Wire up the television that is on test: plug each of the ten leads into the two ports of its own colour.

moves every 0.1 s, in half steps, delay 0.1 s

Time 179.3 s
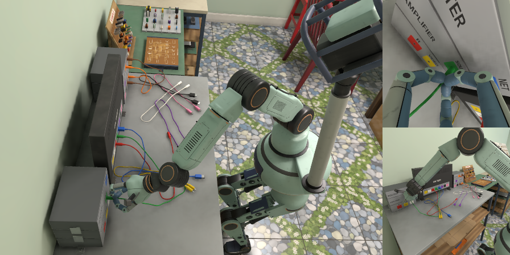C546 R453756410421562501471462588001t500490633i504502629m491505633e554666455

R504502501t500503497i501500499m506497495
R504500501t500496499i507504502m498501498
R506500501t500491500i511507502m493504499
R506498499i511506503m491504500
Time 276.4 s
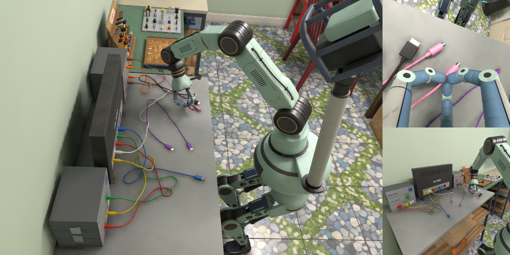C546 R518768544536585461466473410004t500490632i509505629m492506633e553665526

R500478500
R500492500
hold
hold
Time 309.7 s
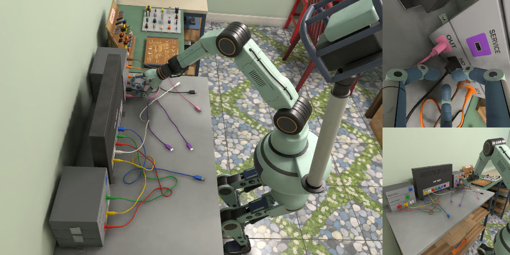C546 R457768568423564500467460586024t500479633i516509633m483510633e552667528

R574478505509484489500t500502499
R580472506512478487500
R570470507514472488500
R555472509518470486500t500501500
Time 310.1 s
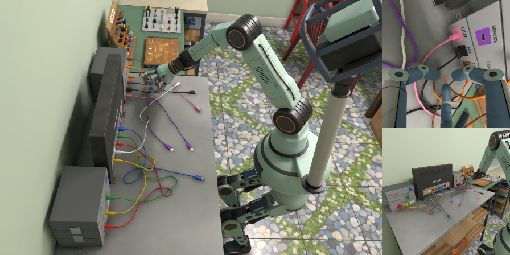C546 R473762569428570494451456575023t500480632i516509633m483510633e561659528

R543476508518468486500
R535480507516468488500
R527482509518470488500
R523484509518470488500
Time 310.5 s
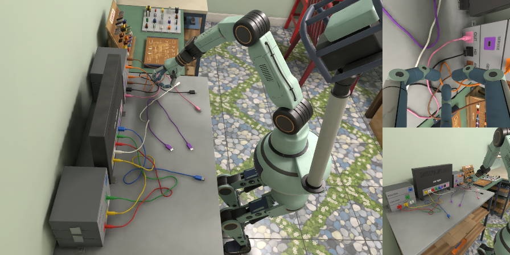C546 R482758571437577489432452555022t500481632i516509633m483510633e565655527

R519484506516470488500
R515486508516470488500
R513490508518470486500
R511492507518470486500
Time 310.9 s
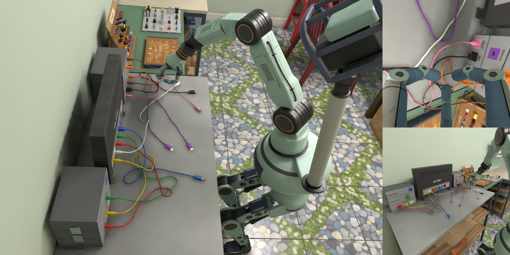C546 R486755572448584486417453531022t500481632i516509633m483510633e566654527

R509492505516472486500
R511494505516472484500
R509494507518472484500
R507496507518472484500
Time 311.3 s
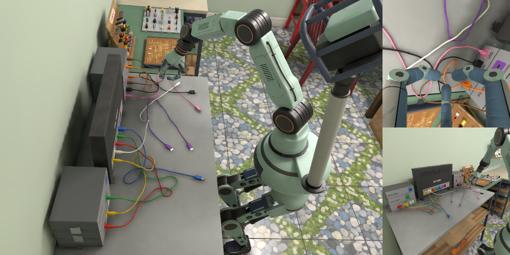C546 R489754574460591488408461506022t500481632i516509633m483510633e565655527

R507498507516472482500
R507498505517474480500
R505500505517474480500
R505502505517474480500
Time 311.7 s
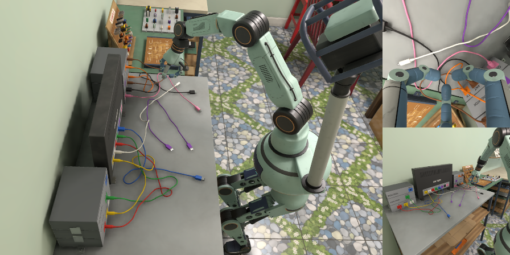C546 R491754575476597494405475482022t500481632i516509633m483510633e563656526

R505504507517474480500
R505504507517476480500
R505506507517476480500
R505508505517476478500
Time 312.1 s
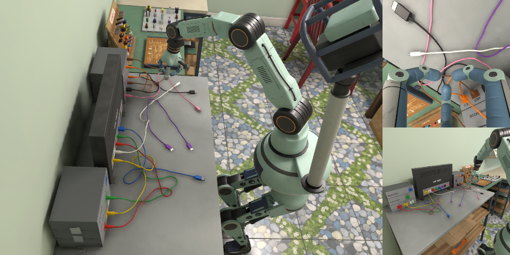C546 R493755577491600503408493462022t500481632i516509633m483510633e560658525

R505510505517476478500
R505512505517476478500
R505512505517478476500
R503514504515478476500
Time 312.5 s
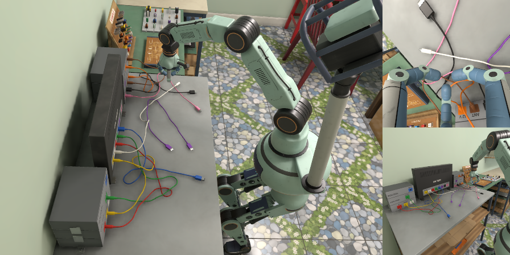C546 R495757579507598516417514446022t500481632i516509633m483510633e555661523

R503520504515478474500
R505520507515478474500
R505524505515478474500
R505526505515480476500
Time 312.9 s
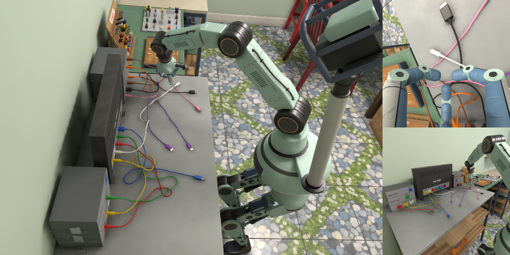C546 R496761581522593530432536436022t500481632i516509633m483510633e550667522

R505532507515480474500
R505534507515482474500
R502522502508488485500
hold
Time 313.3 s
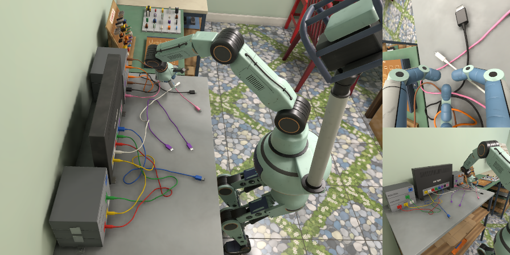C546 R497767582532585542448553433022t500481632i516509633m483510633e544673521

R502500500
hold
R502502502
R516512516
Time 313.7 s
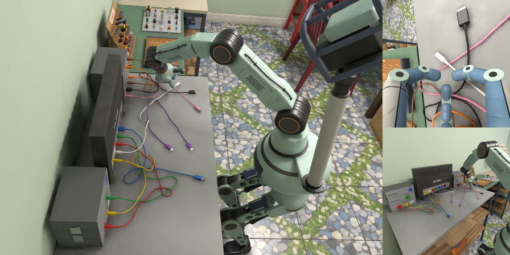C546 R498768583532585542448553433022t500481632i516509633m483510633e544673521

R532522532
R537524539
R536524537500502500500
R525526525
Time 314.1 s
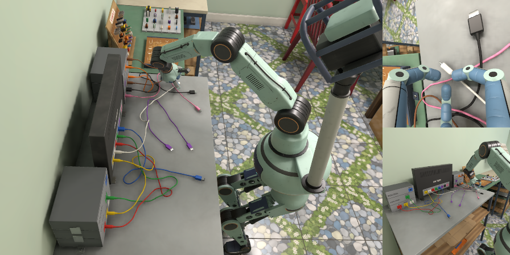C546 R505772590532585541448553433022t500481632i516509633m483510633e546673525

R512526514
R505520505
R500512498
R493506491
